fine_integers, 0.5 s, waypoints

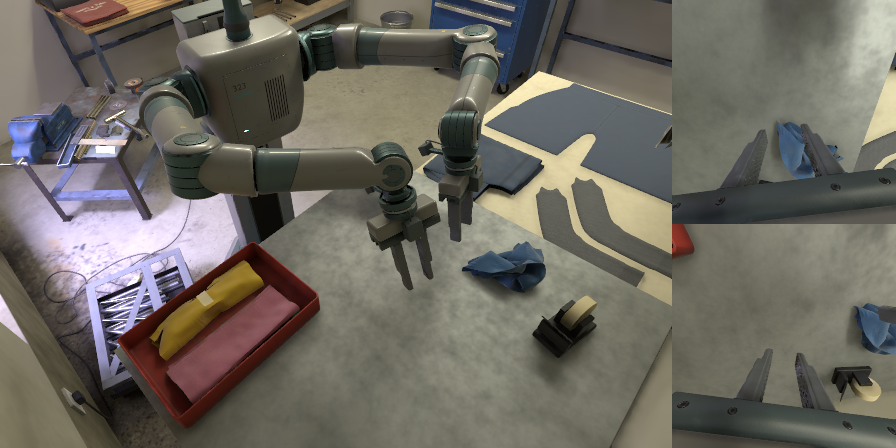R 774 5 161, 34 6 -94, 14 98 11, 37. L 706 205 122, 20 4 -98, -39 92 -4, 55. Base. Camera 1130 -391 887, -58 35 -73, 56 83 -5
77412,483,16127,2216,27920,1270,3728,70611,20457,12182,-5841,28807,-60,5494,0,0,0

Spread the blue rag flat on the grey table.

77419,498,16132,2214,27918,1270,3728,74142,27809,13586,-12263,26864,-697,5096,-7,-9,-1
